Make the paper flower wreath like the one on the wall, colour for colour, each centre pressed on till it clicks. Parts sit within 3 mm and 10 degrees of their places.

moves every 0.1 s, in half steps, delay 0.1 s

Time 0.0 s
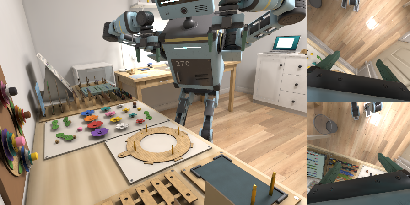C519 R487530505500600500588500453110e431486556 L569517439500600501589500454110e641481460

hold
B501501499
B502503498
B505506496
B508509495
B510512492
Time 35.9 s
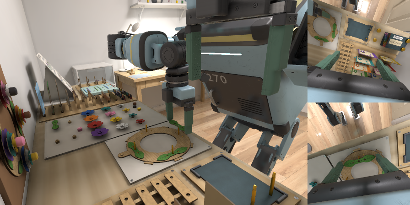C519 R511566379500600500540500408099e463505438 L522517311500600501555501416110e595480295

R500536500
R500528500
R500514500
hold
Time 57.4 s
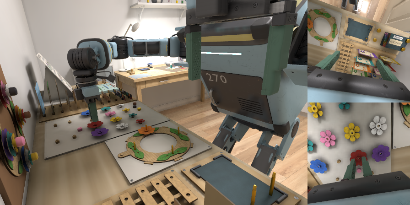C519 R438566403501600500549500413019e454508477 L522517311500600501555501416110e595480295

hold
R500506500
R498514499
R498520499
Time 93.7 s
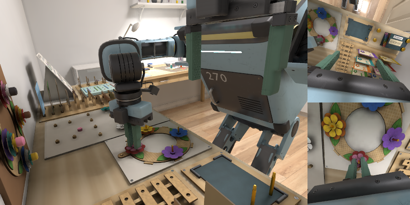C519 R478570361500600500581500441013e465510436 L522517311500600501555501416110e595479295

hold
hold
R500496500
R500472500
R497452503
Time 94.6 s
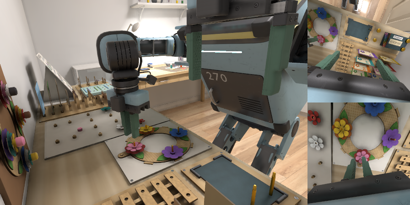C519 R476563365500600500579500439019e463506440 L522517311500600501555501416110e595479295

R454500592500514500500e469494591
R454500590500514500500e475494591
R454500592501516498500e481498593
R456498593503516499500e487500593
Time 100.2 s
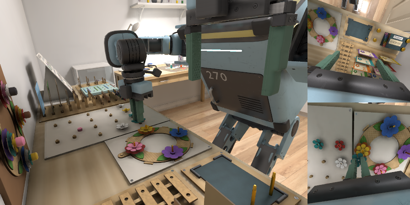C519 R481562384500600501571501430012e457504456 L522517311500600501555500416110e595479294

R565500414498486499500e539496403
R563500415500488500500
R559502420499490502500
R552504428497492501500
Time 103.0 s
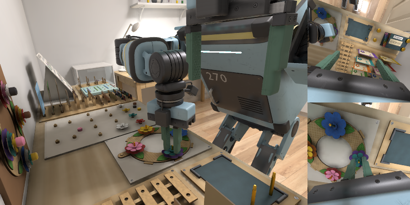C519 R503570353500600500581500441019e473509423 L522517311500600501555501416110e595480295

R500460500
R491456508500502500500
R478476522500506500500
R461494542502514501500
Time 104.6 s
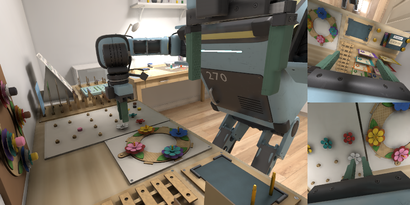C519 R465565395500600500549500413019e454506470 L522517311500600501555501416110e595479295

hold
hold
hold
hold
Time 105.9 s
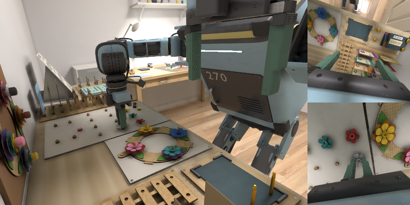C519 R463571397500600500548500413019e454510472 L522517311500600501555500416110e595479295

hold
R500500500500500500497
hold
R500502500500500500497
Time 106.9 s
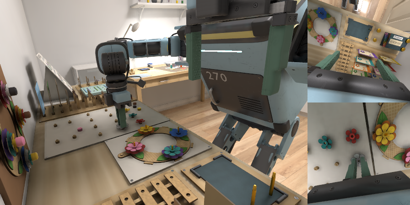C519 R464571397500600500548500413013e454510472 L522517311500600501555501416110e595479295

R517452493500502500500
R538474487500506500500
R566490477500510500500
R588496467502514501500
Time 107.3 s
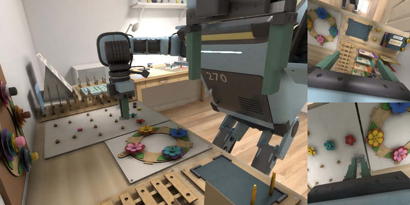C519 R469562395500600500546500411013e454505471 L522517311500600501555500416110e595479295

R598498464502518501500
R600500463500520500500
R599500465498518499500e519494428
R597500466501518498500e524492424
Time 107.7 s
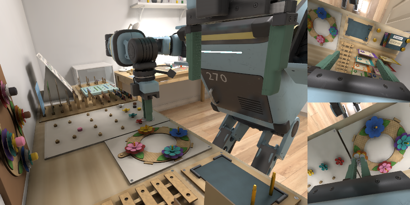C519 R490562387499600500534500406013e457504457 L522517311500600501555500416110e595479295

R588502467501516498500e528494427
R579506471500512500500
R557508478
R533510488
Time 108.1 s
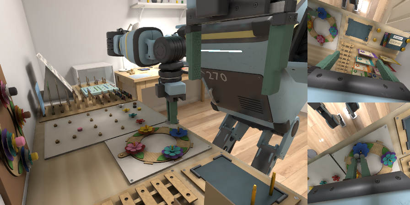C519 R508562380500600500524501403013e462502442 L522517311500600501555501416110e595479295

R514506494
hold
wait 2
R500502500
R500506500
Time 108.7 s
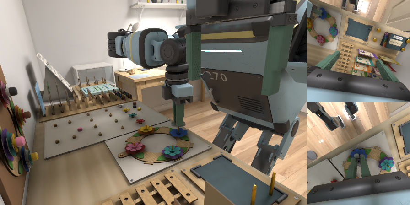C519 R511563379500600500524500403013e464503438 L522517311500600501555500416110e595479295

R500512500
R500516500
R500520500
R500524500
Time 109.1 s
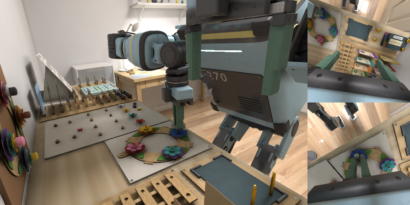C519 R511566379500600500524500403013e464505438 L522517311500600501555501416110e595479295

R500518500
R500510500
R500504500
hold
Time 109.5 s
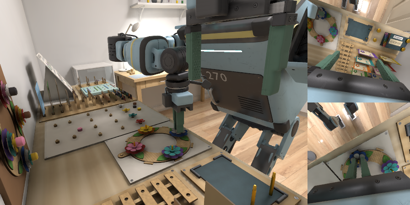C519 R511569379500600500524500403013e464507438 L522517311500600501555501416110e595479295

hold
R500500500500500500506
hold
hold
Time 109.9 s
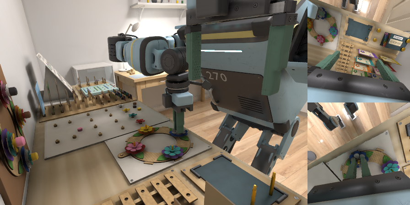C519 R511570379500600500524500403019e464507438 L522517311500600501555501416110e595479295

hold
R500486500
R500460500
R492454506500498500500
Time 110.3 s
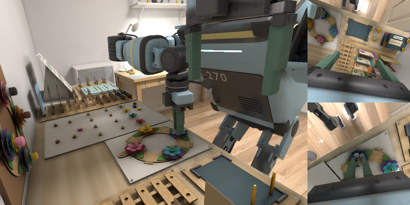C519 R511568379500600500524500403019e464506438 L522517311500600501555501416110e595479295

R481474515500494500500
R463494530500490500500
R444502545500486500500
R432502556500482500500e469498583
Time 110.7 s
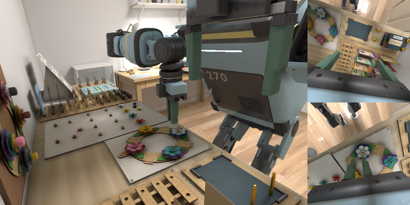C519 R505563383500600500529500404019e461503443 L522517311500600501555501416110e595479295

R429500559500480500500e475496586
R429498557500482500500
R428500555500482500500
R436510551501484498500
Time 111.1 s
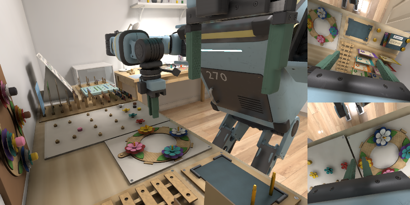C519 R490562396500600500542500409019e456503461 L522517311500600501555501416110e595479295

R447514542500490500500
R463516530
R477514520502498501500
R486510510
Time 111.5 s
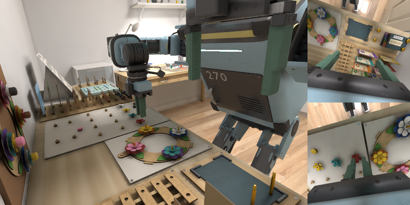C519 R480565404500600500548500412019e454506475 L522517311500600501555501416110e595479294

hold
hold
hold
R497508501
R497516501
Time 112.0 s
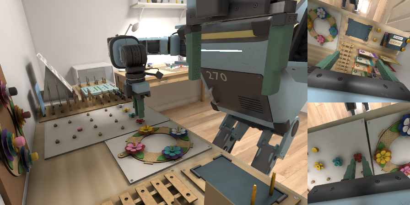C519 R479566405500600500549500413019e454507477 L522517311500600501555501416110e595479295

R497520501
R500518500
R500514500
R500510500
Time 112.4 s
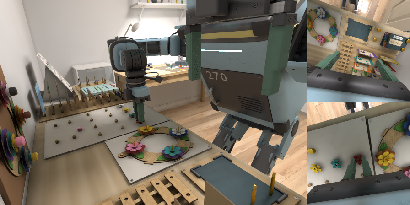C519 R479570405500600500549500413019e454509477 L522517311500600501555501416110e595479295

hold
hold
R500502500500500500497
hold
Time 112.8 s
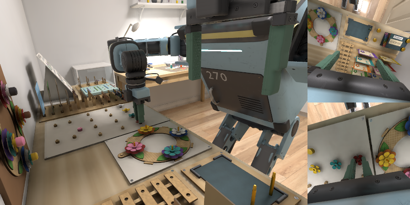C519 R478571405500600500549500413019e454509477 L522517311500600501555501416110e595479295

R500502500500500500497
hold
R500502500500500500497
hold
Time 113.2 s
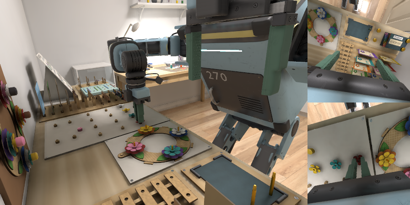C519 R478571405500600500549500413013e454509477 L522517311500600501555501416110e595479295

hold
hold
R500474500
R501448498e501470498
R503452490500496500500e501470492
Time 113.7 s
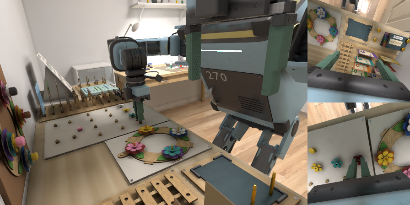C519 R478567405500600500548500413012e454508477 L522517311500600501555500416110e595479295

R508474482500490500500e501486477
R509488471500480500500e501492471
R512496470500470500500e502496467
R512496470500466500500
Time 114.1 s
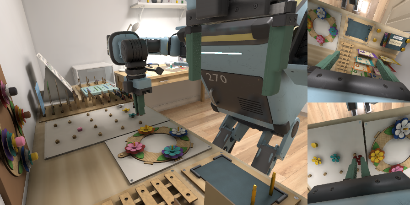C519 R480562401500600500558500418012e454504473 L522517311500600501555500416110e595480295

R511502472500464500500
R511500472500462500500
R509500471500462500500
R512504468500470500500
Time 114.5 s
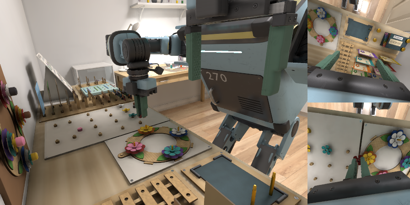C519 R482562394500600500578500437012e455504466 L522517311500600501555500416110e595479295

R513506464498478499500
R512508468
R509508473500496500500
hold
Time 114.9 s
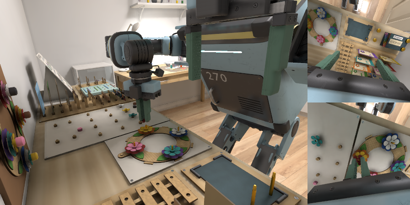C519 R485563388500600500586500448012e456505459 L522517311500600501555500416110e595479295

R501502496
R500500500
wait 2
R500502500
R498506499
R498512499
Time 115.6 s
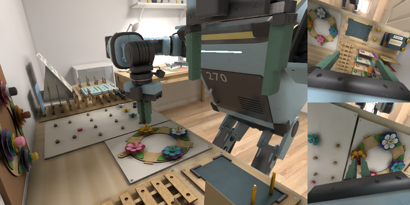C519 R485564386500600500586500449012e457506457 L522517311500600501555501416110e595479295

R500516500
R500518500
R500518500
R500512500
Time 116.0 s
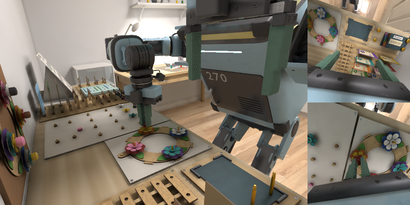C519 R485567386500600500586500449012e456507457 L522517311500600501555501416110e595479295

hold
hold
R500500500500500500507
hold
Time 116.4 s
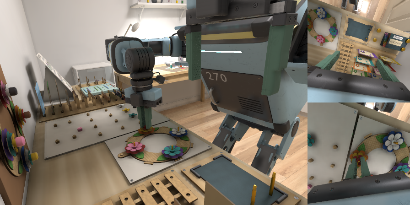C519 R485568386500600500586500449012e456508457 L522517311500600501555501416110e595479295

hold
hold
R500496500
R500478500e499484502
R499462504e501470503
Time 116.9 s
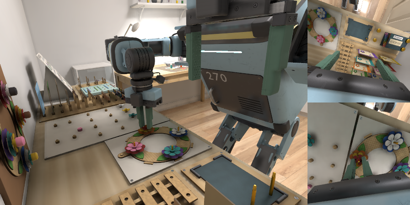C519 R485568386500600500586500449019e456508457 L522517311500600501555501416110e595479295

R491470520500504500500e498478520
R479488539500510500500
R466502567501518498500
R456500587500522500500
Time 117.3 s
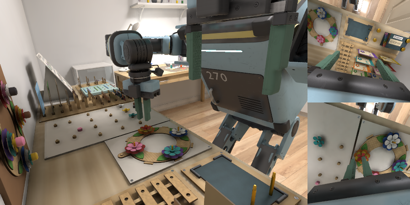C519 R483563390500600500584500446019e456504462 L522517311500600501555501416110e595479295

R453500596500524500500
R453500596500522500500
R453500596500524500500
R451500594502524501500e518496609
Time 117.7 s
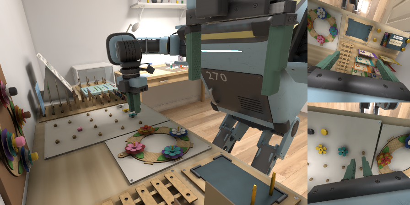C519 R473563410500600499574500432019e455506484 L522517311500600501555501416110e595479295

R451500594502524501500
R453498596500524500500
R453498596500522500500
R453502594502522501500
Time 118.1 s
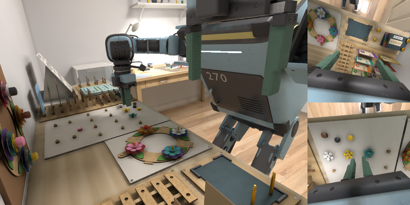C519 R463563431500600499560500420019e460506507 L522517311500600501555501416110e595479295

R457508581502518501500
R466516567500512500500
R477518547500506500500
R486516529
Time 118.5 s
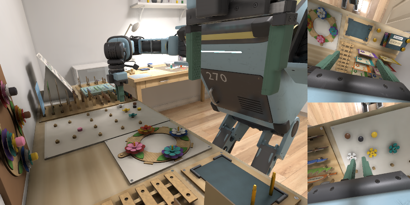C519 R455564449500600500549500413019e469509524 L522517311500600501555501416110e595479295

R494508513
hold
hold
R501508498
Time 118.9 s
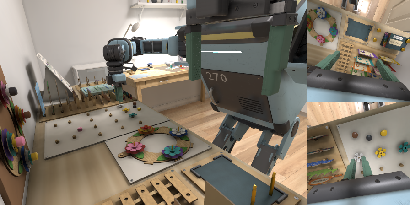C519 R453566453500600500548500413019e471509527 L522517311500600501555501416110e595479295

R500516500
R500520500
R500520500
R500514500
